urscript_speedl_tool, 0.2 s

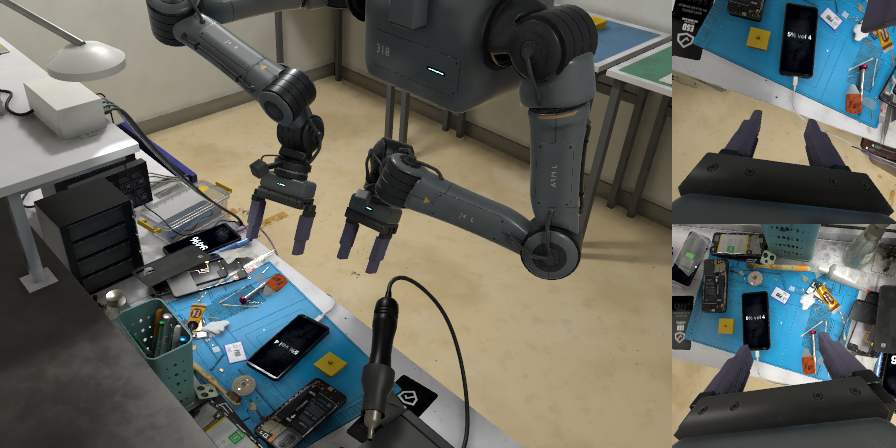R -108 742 1021, -23 88 -41, -87 0 49, 92. L 49 806 1046, -30 88 -36, -77 0 64, 60. Base. Camera 910, 0 57 82, 100 -1 0

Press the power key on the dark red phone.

halt
